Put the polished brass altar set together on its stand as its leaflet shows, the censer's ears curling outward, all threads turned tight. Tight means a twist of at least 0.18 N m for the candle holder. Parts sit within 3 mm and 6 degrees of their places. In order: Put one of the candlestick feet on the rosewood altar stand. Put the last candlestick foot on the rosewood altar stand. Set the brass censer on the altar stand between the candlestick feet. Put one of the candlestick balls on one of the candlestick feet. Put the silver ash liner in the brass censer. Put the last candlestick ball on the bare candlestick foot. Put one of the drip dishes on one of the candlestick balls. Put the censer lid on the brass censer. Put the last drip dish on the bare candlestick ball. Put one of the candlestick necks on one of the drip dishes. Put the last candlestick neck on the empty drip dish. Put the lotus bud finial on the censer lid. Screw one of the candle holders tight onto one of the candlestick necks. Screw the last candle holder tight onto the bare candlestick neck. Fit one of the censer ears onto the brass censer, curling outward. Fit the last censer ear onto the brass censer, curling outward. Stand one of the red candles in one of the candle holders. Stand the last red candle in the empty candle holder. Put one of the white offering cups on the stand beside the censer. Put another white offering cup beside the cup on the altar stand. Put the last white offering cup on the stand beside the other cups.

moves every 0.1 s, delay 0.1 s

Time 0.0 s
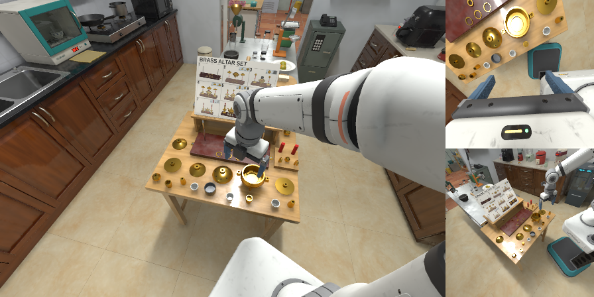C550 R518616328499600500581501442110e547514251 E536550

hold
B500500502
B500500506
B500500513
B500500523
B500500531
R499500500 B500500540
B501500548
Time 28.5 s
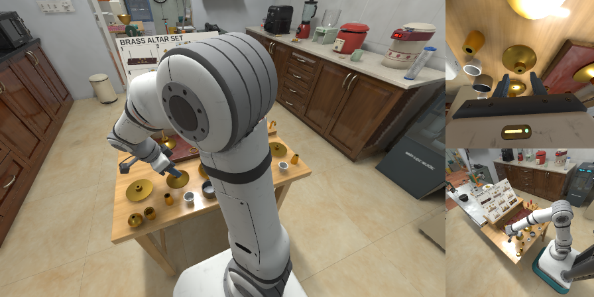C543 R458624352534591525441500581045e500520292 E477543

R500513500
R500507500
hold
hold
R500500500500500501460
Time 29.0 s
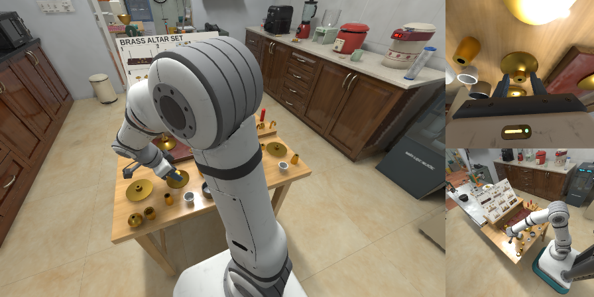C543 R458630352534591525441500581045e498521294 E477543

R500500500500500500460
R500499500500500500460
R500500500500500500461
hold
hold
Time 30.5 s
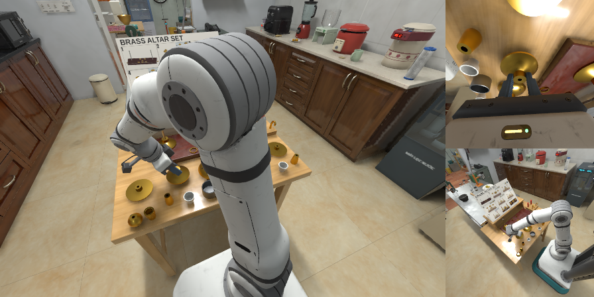C543 R460623355533591525441500581027e502519292 E477543

R527469535
R528471538
R529472539
R529472539
R529472538
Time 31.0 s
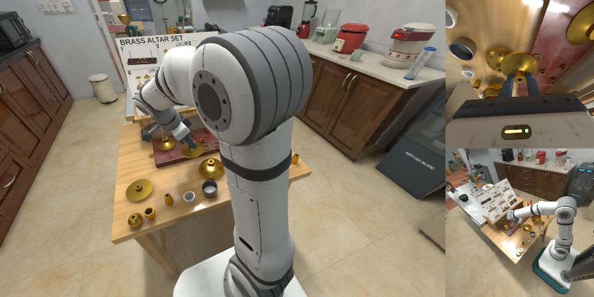C543 R474607374533591525441500581027e509518292 E477543

R529472538
R529473538
R529473539
R529472539
R529472539
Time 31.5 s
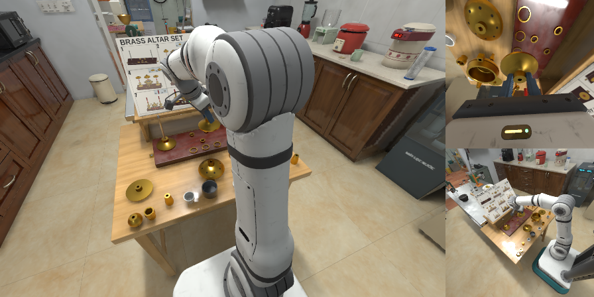C543 R489592394533591525441499581027e511519299 E477543

R529473538
R529476539
R530480540
R528489536
R523499529
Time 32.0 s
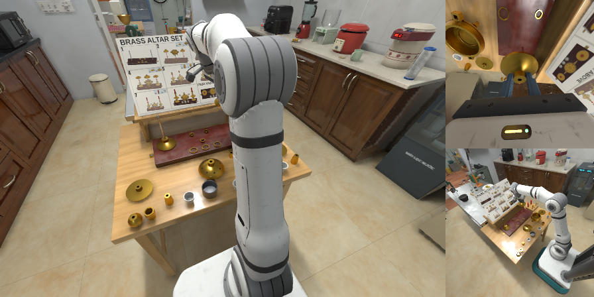C543 R505579416533591525441499581027e512523312 E477543

R514509518
R506514508
R501510502
hold
hold
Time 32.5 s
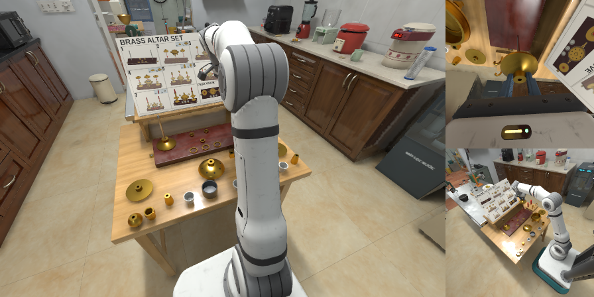C543 R512582425533591525441499581027e513527319 E477543

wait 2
R500500500
R500502501
R500503501
R500504500
R500504499
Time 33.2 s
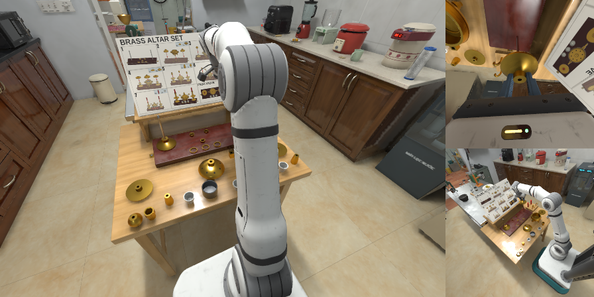C543 R512584425533591525441499581027e513527320 E477543

R500504500
R500504500
R500506500
R500504500
hold
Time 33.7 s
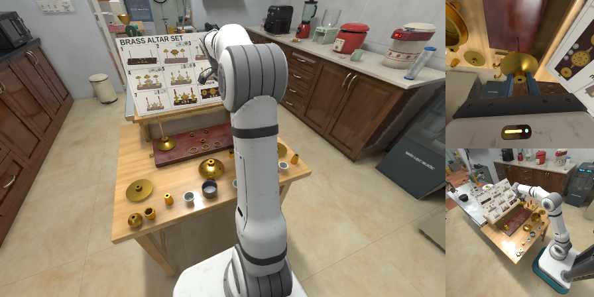C543 R512587425534591525441499581027e513527320 E477543

hold
hold
R500508500
R500518500
R500528501
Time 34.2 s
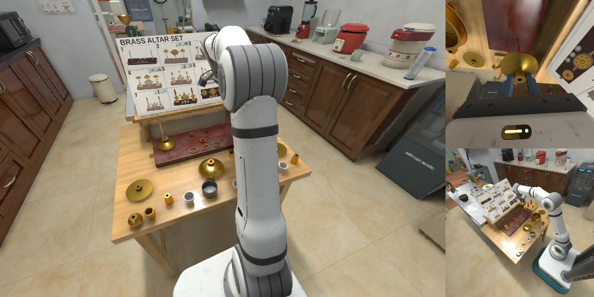C543 R512589425533591525441499581027e513527320 E477543

R499531500
R499534500
R499534500
R500534500
R500532500
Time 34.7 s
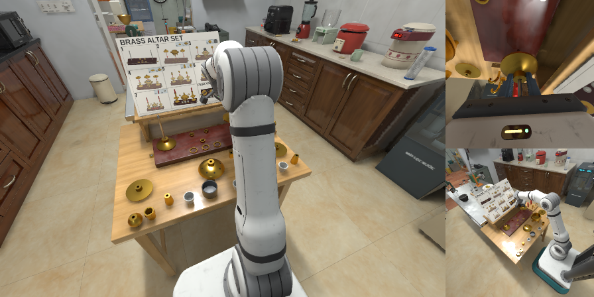C543 R512607425534591525441499581027e512528323 E477543

R499530500
R499526500
R500521500
R500516500500500500515
R500508500
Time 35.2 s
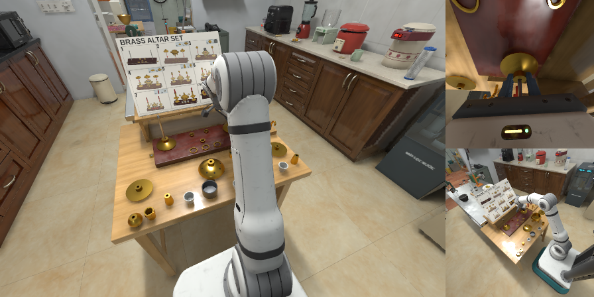C543 R512622425534591525441499581027e511531327 E477543

hold
hold
hold
hold
R497492498
R494483496
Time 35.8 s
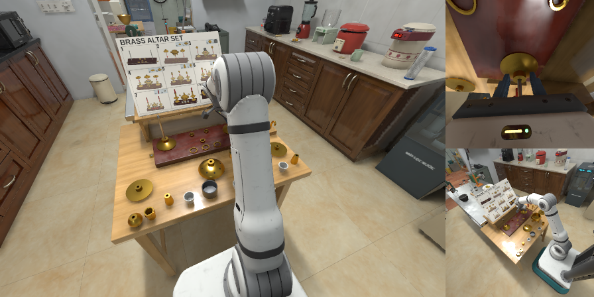C543 R512623425534591525441499581042e511532328 E477543

R492475494
R494470494499502501500
R496461495499504502500
R498452497499506502500
R499448496498508502500
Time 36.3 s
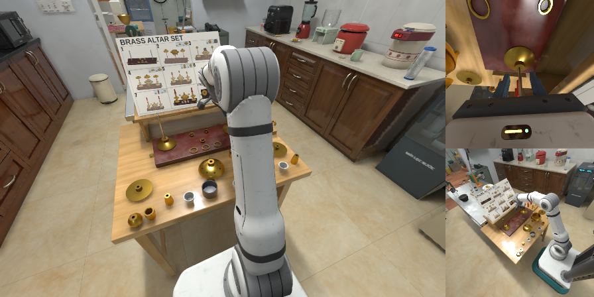C543 R509609422533591524443499582042e511528322 E477543

R499447495498509503500
R500446493498509503500
R501446490498509503500
R501447488498509503500
R502448485498510503497
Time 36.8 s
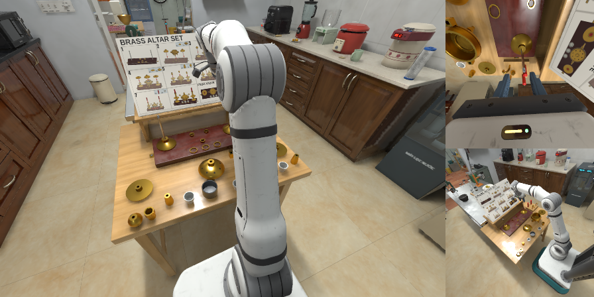C543 R508580419531594516457499590042e512527319 E477543

R504450479498511504500
R506454473499512505500
R509462464499512505500
R511473457498513504500
R513484451498513505500
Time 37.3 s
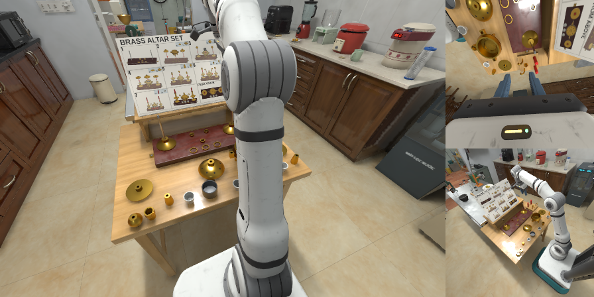C543 R511554406526596508476499597039e515524314 E477543

R514490448499513505497
R514492446500513505500
R512492449499512505496
R509493457499511505500
R506498467500510504500
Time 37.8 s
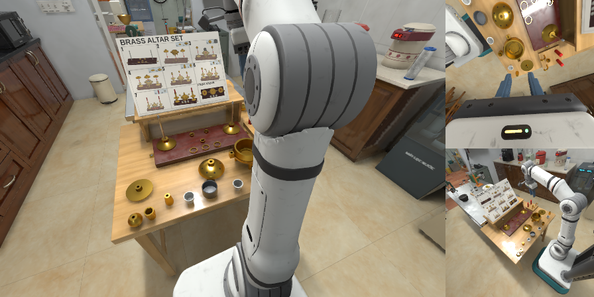C543 R518548378517598501500499600035e521517290 E477543

R504513476500510504500
R502530482500510504500
R501544487500510504500
R500551490500510504500
R500554494501510504500
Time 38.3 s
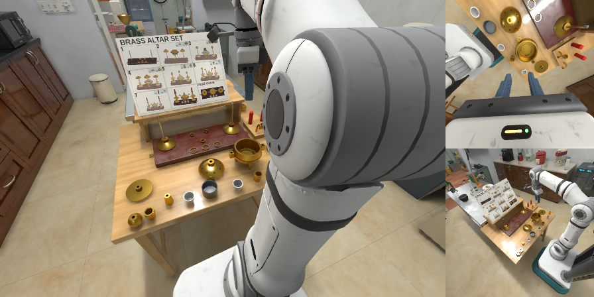C543 R520559366509600499519499598035e523515275 E477543

R500554496501509503500
R500554497501508503500
R500554498501508503500
R500552499501508503500
R499549499501507503500
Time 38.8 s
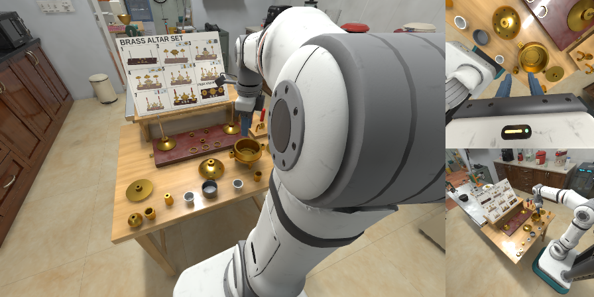C543 R520589364503600499535500594035e523515273 E477543

R499539499501505502500
R500527499501503501500
R500513500501502501500
R500504500
hold
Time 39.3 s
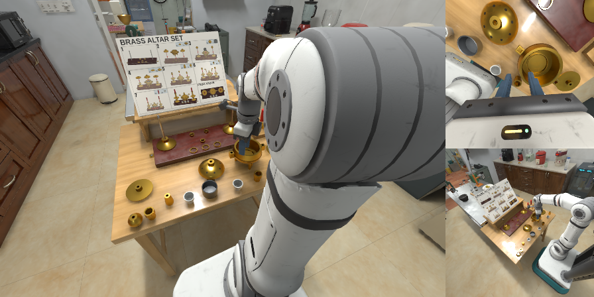C543 R520607363499600500543500590035e523515276 E477543

hold
hold
R499508500
R499517501
R500524501
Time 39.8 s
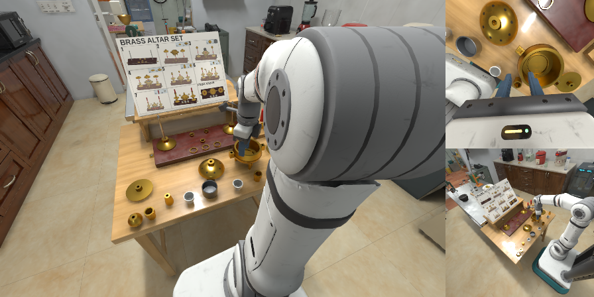C543 R520609363499600500544500590035e523515277 E477543

R500527500
R500524499
R500518499
R500509500
R500503500
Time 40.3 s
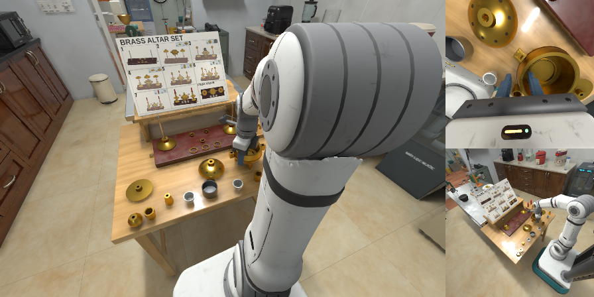C543 R520621364499600500544500590035e523516283 E477543

R500500500
R500499500500500500465
hold
R500500500
hold
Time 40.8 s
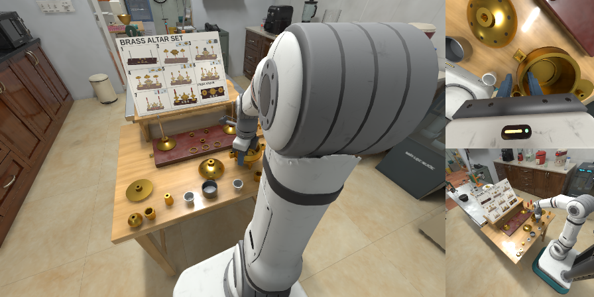C543 R520621364499600500544500590024e523516283 E477543

hold
hold
hold
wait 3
R499490499
R496481498
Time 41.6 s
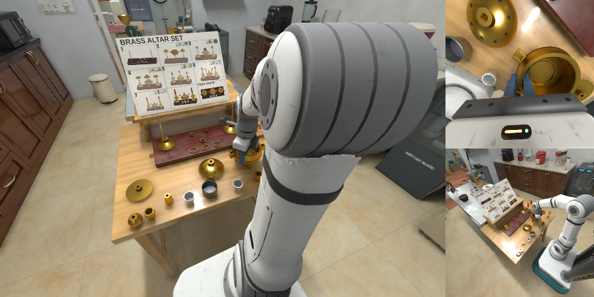C543 R520621363499600500543500590013e523516283 E477543

R486475496
R473473493
R463478498502499499500
R458485507
R456490521501499500500
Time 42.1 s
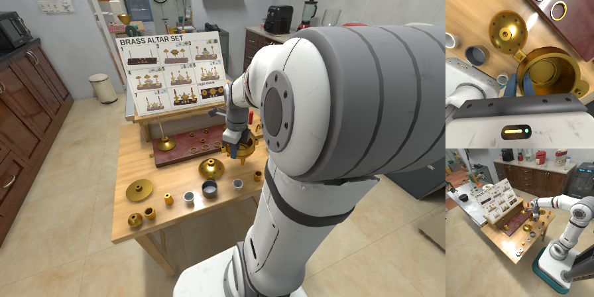C543 R509611361500600499543501590013e523515278 E477543

R456492532
R459493539502499500500
R461493542502499500500
R462493544
R463495544502499500500
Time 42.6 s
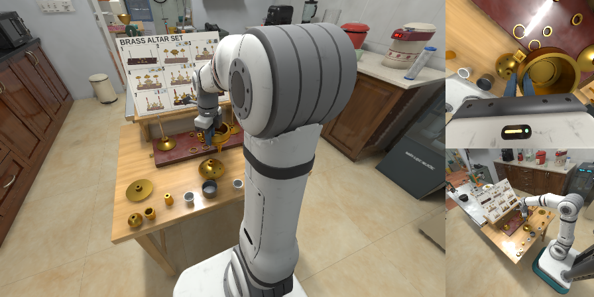C543 R485608379499600499541501591013e514519300 E477543

R466497542
R470500538
R479505526
R489509514
R497504505502499500500
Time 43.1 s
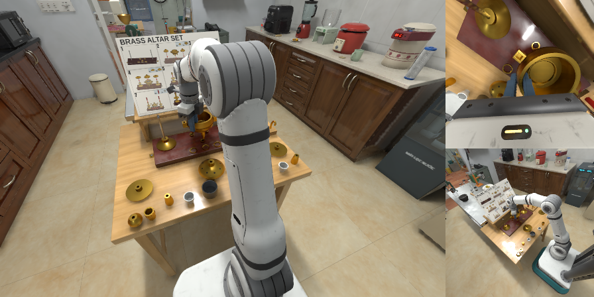C543 R470609396499600499540501592013e506525314 E477543

hold
R500497500
R500497500
hold
R501496500502501499500
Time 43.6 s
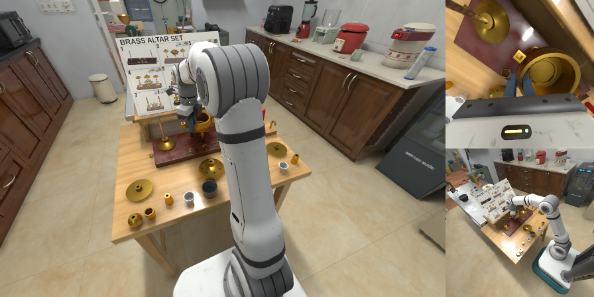C543 R469611398499600499539501592013e505526316 E477543

hold
hold
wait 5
R501498500502499499500
R501499500
R501501500502499500500
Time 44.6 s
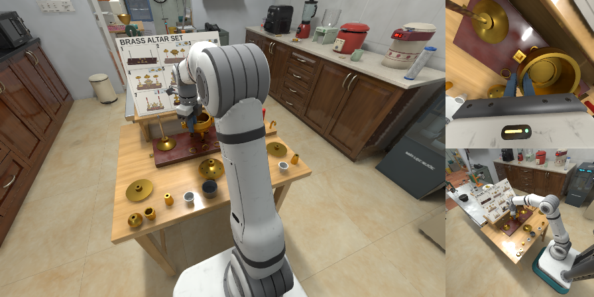C543 R469611398499600500540500592013e505526316 E477543

R500502500
R500502500
R500502499
R501502499
R500503500
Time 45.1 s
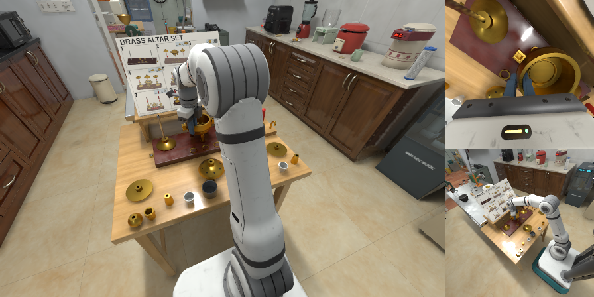C543 R469613398499600501539500592013e505526316 E477543

R500502501
R500499500
hold
hold
R500497500
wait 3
R500500500500500500517
